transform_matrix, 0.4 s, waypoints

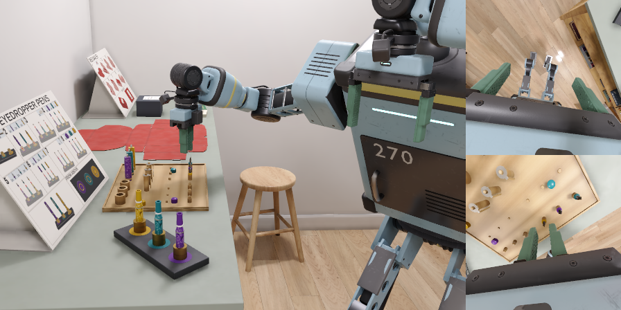R 252 -612 106, 1 0 -100, -92 -39 -1, 21. L 363 41 326, 0 0 -100, 0 -100 0, 110. Base. Camera 1083 393 526, -68 -66 -32, -71 71 2
right matrix: 0.385 -0.923 0.010 0.252 -0.923 -0.385 0.002 -0.612 0.002 -0.010 -1.000 0.106; gripper: 0.021
left matrix: 1.000 0.000 0.000 0.363 0.000 -1.000 -0.001 0.041 0.000 0.001 -1.000 0.326; gripper: 0.110
base: 0.000 0.000 0.000

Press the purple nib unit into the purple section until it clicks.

right matrix: 0.387 -0.922 0.005 0.219 -0.922 -0.387 -0.002 -0.634 0.004 -0.004 -1.000 0.074
left matrix: 1.000 0.000 0.000 0.363 0.000 -1.000 0.000 0.041 0.000 0.000 -1.000 0.326
